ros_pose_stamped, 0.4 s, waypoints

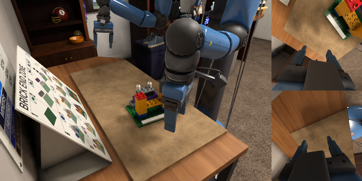R 460 -303 144, 15 -3 -99, -96 24 -15, 70. L 503 334 114, 0 0 -100, -88 -47 0, 70. Base. Camera 776 605 446, -41 -74 -54, -86 51 -4
right_pose: {position: {x: 0.4596, y: -0.3027, z: 0.1439}, orientation: {x: -0.615, y: 0.785, z: -0.058, w: 0.049}}
right_gripper: {position: 0.0701}
left_pose: {position: {x: 0.5027, y: 0.3340, z: 0.1144}, orientation: {x: 0.858, y: -0.513, z: -0.002, w: 0.001}}
left_gripper: {position: 0.0702}
base: {forward: 0.0000, left: 0.0000, turn_left: 0.000}

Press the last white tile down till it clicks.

right_pose: {position: {x: 0.4597, y: -0.3027, z: 0.1438}, orientation: {x: -0.615, y: 0.785, z: -0.058, w: 0.049}}
left_pose: {position: {x: 0.4984, y: 0.3868, z: 0.1367}, orientation: {x: 0.922, y: -0.388, z: 0.000, w: 0.002}}
base: {forward: -0.0001, left: -0.0001, turn_left: 0.000}
